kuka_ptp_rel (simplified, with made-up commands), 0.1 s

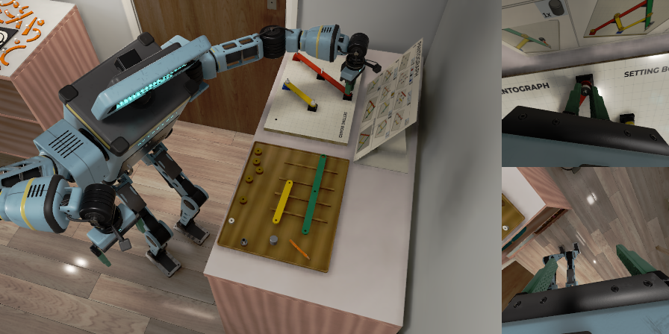R joints 19 125 30 118 126 -86 40, 394 -338 236, 0 0 -100, 0 -100 0, 110. L joints 118 69 -81 48 -95 94 -21, 496 691 64, 0 0 -100, 1 -100 0, 17. Torso joints 345. Base. Camera 994 -493 1239, -39 45 -80, 78 62 -4

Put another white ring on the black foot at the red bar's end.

L: PTP_REL {A1 -0.20, A2 0.01, A3 -0.01, A4 0.02, A5 0.08, A6 -0.20, A7 0.01}
L: GRIP(11.5)
